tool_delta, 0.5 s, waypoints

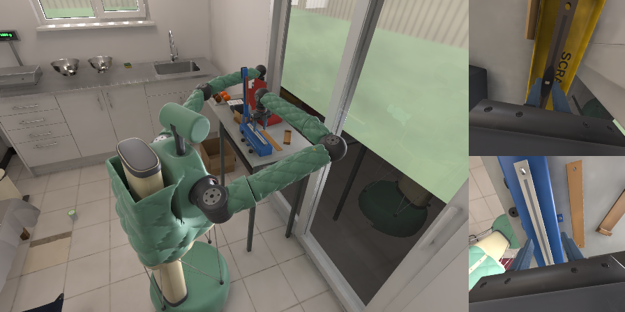R 164 773 1288, 0 100 0, 93 0 37, 54. L 207 830 1876, 0 100 0, 93 0 37, 21. Base. Camera 885, 1 61 79, 100 -2 0

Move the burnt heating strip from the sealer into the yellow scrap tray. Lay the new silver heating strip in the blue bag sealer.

R498590536 L500501539500500500496 B500500500
